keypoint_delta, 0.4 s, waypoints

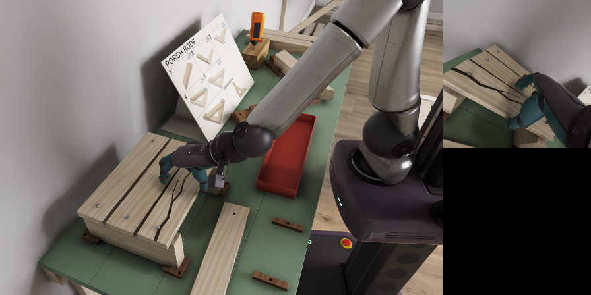R -88 584 512, -19 98 8, -91 -21 35, 80, tips 15 -1 124, 24 94 125, 6 94 126, -10 40 66, -21 39 59. Base. Camera 721, 0 67 74, 100 0 0

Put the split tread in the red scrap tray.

R500509500487497505512502496t500505500i500491500m500492500r500500500l501500499
